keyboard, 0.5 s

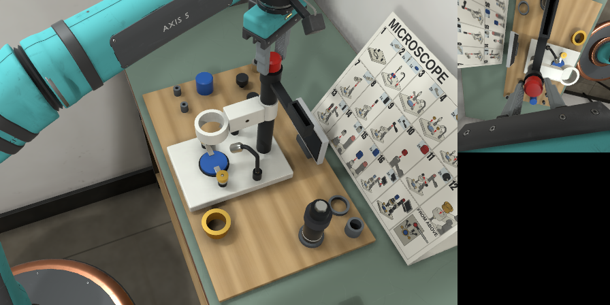R 72 562 594, 1 100 0, -66 1 -75, 40. Camera 864, -1 82 57, 100 1 0

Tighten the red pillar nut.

> w1 q39 x14
